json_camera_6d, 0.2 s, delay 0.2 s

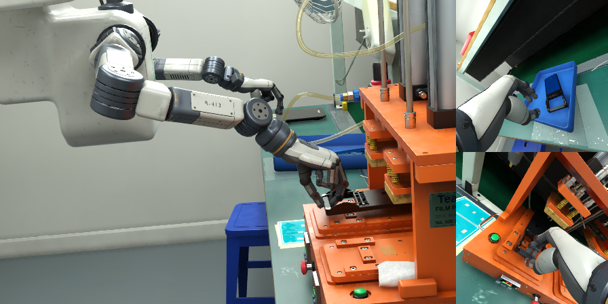R 190 93 1470, 22 94 24, 97 -22 -4, 7, tips 16 35 124, 24 57 125, 7 57 125, -10 43 56, -22 41 51. L 130 -113 2206, 40 85 35, -84 49 -24, 20, tips 15 -29 125, 24 -65 126, 6 -64 125, -10 -40 66, -21 -39 60. Camera 630, -10 -96 -25
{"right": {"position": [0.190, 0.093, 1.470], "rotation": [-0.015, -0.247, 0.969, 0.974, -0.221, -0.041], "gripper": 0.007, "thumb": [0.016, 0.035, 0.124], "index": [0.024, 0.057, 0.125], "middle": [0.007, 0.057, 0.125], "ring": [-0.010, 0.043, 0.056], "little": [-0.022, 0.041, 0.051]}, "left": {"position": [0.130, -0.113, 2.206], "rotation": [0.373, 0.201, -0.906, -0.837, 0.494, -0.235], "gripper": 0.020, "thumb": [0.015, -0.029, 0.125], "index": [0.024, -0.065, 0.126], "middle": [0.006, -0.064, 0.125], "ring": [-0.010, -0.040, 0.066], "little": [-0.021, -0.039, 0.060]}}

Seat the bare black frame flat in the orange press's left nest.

{"right": {"position": [0.190, 0.097, 1.471], "rotation": [-0.008, -0.159, 0.987, 0.982, -0.190, -0.022], "gripper": 0.000, "thumb": [0.018, 0.056, 0.117], "index": [0.022, 0.048, 0.122], "middle": [0.006, 0.046, 0.120], "ring": [-0.010, 0.043, 0.056], "little": [-0.022, 0.041, 0.051]}, "left": {"position": [0.130, -0.113, 2.206], "rotation": [0.374, 0.201, -0.906, -0.837, 0.494, -0.236], "gripper": 0.020, "thumb": [0.015, -0.030, 0.125], "index": [0.024, -0.065, 0.126], "middle": [0.006, -0.064, 0.125], "ring": [-0.010, -0.040, 0.066], "little": [-0.021, -0.039, 0.060]}}
